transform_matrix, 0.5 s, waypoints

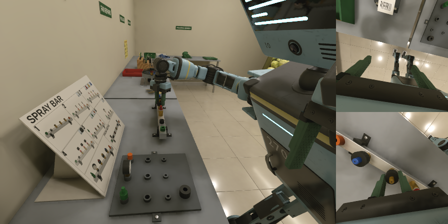R 466 -527 950, 0 0 -100, -72 69 0, 33. L 316 245 1148, 0 0 -100, 0 -100 0, 110. Base. Camera 521 351 1303, -11 -90 -42, -99 10 4
right matrix: -0.690 -0.724 -0.002 0.466 -0.724 0.690 0.001 -0.527 0.001 0.002 -1.000 0.950; gripper: 0.033
left matrix: 1.000 0.002 -0.004 0.316 0.002 -1.000 0.003 0.245 -0.004 -0.003 -1.000 1.148; gripper: 0.110
base: 0.000 0.000 0.000

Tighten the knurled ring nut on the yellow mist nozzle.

right matrix: -0.758 -0.652 -0.001 0.465 -0.652 0.758 0.001 -0.527 0.000 0.002 -1.000 0.950; gripper: 0.043
left matrix: 1.000 0.002 -0.004 0.316 0.002 -1.000 0.003 0.245 -0.004 -0.003 -1.000 1.147
